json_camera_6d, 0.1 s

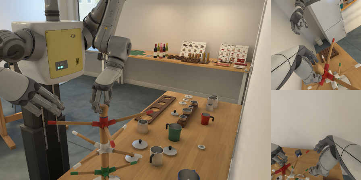R -226 40 561, 33 55 77, 83 22 -51, 58, tips 13 14 134, 26 88 136, 7 88 135, -11 43 71. L -119 61 787, -3 94 34, 39 -30 87, 42, tips 14 -21 134, 26 -80 135, 7 -79 135, -11 -43 71. Base. Camera 727, 2 -94 -34
{"right": {"position": [-0.226, 0.040, 0.561], "rotation": [0.448, -0.808, 0.383, 0.830, 0.216, -0.515], "gripper": 0.058, "thumb": [0.013, 0.014, 0.134], "index": [0.026, 0.088, 0.136], "middle": [0.007, 0.088, 0.135], "ring": [-0.011, 0.043, 0.071]}, "left": {"position": [-0.119, 0.061, 0.787], "rotation": [-0.922, -0.157, 0.353, 0.385, -0.301, 0.872], "gripper": 0.042, "thumb": [0.014, -0.021, 0.134], "index": [0.026, -0.080, 0.135], "middle": [0.007, -0.079, 0.135], "ring": [-0.011, -0.043, 0.071]}, "base": [0.000, 0.000, 0.000]}

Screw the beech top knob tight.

{"right": {"position": [-0.226, 0.040, 0.561], "rotation": [0.448, -0.808, 0.383, 0.829, 0.216, -0.515], "gripper": 0.058, "thumb": [0.012, 0.014, 0.134], "index": [0.026, 0.088, 0.136], "middle": [0.007, 0.088, 0.135], "ring": [-0.011, 0.043, 0.071]}, "left": {"position": [-0.119, 0.061, 0.787], "rotation": [-0.922, -0.157, 0.353, 0.385, -0.301, 0.872], "gripper": 0.039, "thumb": [0.014, -0.024, 0.134], "index": [0.026, -0.078, 0.135], "middle": [0.007, -0.077, 0.135], "ring": [-0.011, -0.043, 0.071]}, "base": [0.000, 0.000, 0.000]}
